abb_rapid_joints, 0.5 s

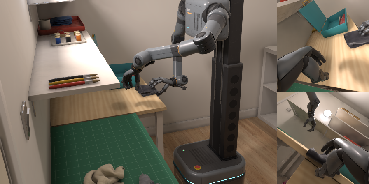R joints -1 39 -76 76 -104 -75 146, 355 -109 787, 83 13 -54, 54 8 84, 63, tips 16 7 124, 27 87 125, 6 87 125, -16 87 121. L joints 50 58 -70 104 75 -38 -9, 562 103 920, -1 -1 -100, -48 88 0, 35, tips 17 -21 124, 26 -72 125, 6 -72 125, -15 -73 121. Torso joints 757. Base. Camera 970 1757 1581, -24 -90 -38, -96 28 -6
T_ROB_R: MoveAbsJ [-0.6,38.7,-75.9,75.5,-103.7,-75.1,146.4], vmax, fine, tool0;
T_ROB_R: g_MoveTo 63.0;
T_ROB_R: Set_thumb [16.3,7.4,123.6];
T_ROB_R: Set_index [27.2,86.7,124.9];
T_ROB_R: Set_middle [5.6,87.0,124.7];
T_ROB_R: Set_ring [-16.1,86.7,121.3];
T_ROB_L: MoveAbsJ [49.9,57.9,-69.5,103.6,75.2,-38.4,-8.5], vmax, fine, tool0;
T_ROB_L: g_MoveTo 34.8;
T_ROB_L: Set_thumb [16.9,-21.0,123.6];
T_ROB_L: Set_index [25.8,-72.2,124.9];
T_ROB_L: Set_middle [5.6,-72.4,124.6];
T_ROB_L: Set_ring [-14.9,-72.5,120.9];
Set_torso [756.8];
Set_base [0.0,0.0,0.0];

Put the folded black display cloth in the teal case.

T_ROB_R: MoveAbsJ [1.1,37.4,-75.3,73.7,-103.4,-74.2,146.7], vmax, fine, tool0;
T_ROB_R: g_MoveTo 63.1;
T_ROB_R: Set_thumb [16.3,7.2,123.5];
T_ROB_R: Set_index [27.1,86.9,124.9];
T_ROB_R: Set_middle [5.6,86.4,124.8];
T_ROB_R: Set_ring [-16.0,86.1,121.4];
T_ROB_L: g_MoveTo 34.7;
T_ROB_L: Set_thumb [16.5,-20.6,123.6];
T_ROB_L: Set_index [25.7,-72.3,124.9];
T_ROB_L: Set_middle [5.6,-72.0,124.6];
T_ROB_L: Set_ring [-14.8,-72.6,120.8];
Set_base [0.1,0.0,0.0];
